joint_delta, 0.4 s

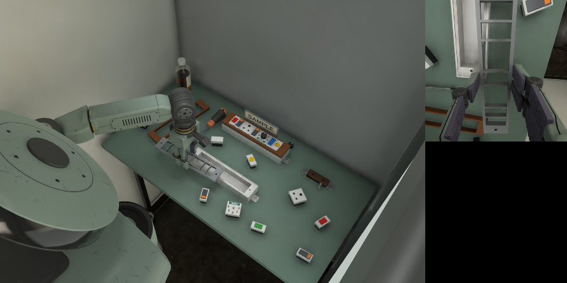R joints -87 98 85 123 81 90 48, 590 175 81, 0 0 -100, -99 -11 0, 47. Torso joints 604. Base. Camera 94 -374 1130, 45 40 -80, 65 -76 -1

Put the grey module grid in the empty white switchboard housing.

R641511508479495489417495 B500500500
